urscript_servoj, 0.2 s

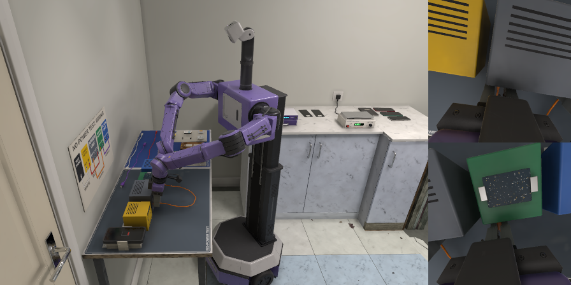R joints 106 -11 40 68 -44 -60 105, 549 33 47, 16 -7 -99, -42 -91 0, 10. L joints 93 30 63 75 -66 -66 37, 611 169 48, 15 -7 -99, -43 -91 0, 22. Torso joints 814. Base. Camera 867 1300 944, -39 -80 -46, -90 44 0
servoj([1.8439, -0.1981, 0.6969, 1.1838, -0.7614, -1.0448, 1.8359]) # right
rq_move(228) # right
servoj([1.6152, 0.5297, 1.0955, 1.3172, -1.1561, -1.1500, 0.6470]) # left
rq_move(196) # left
set_torso([0.814])
set_base([0.000, 0.000, 0.0000])

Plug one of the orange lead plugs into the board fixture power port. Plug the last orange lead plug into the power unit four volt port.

servoj([1.8431, -0.1986, 0.6970, 1.1827, -0.7614, -1.0449, 1.8355]) # right
rq_move(196) # right
set_base([0.000, 0.000, -0.0002])
